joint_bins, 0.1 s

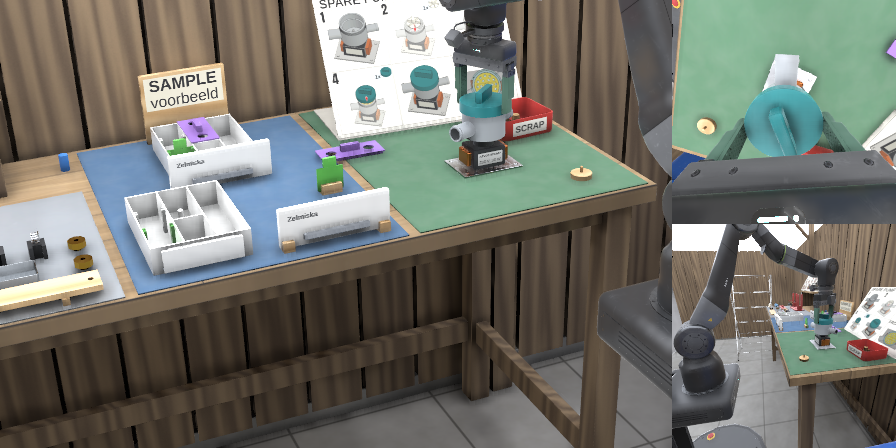R joints -19 35 71 0 74 81, 592 115 129, 0 0 -100, 88 47 0, 90. Torso joints 404. Base. Camera -1159 1039 850, 85 -30 -44, -35 -93 -5

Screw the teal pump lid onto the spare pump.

128 128 128 128 128 173 186 128 128 128 128
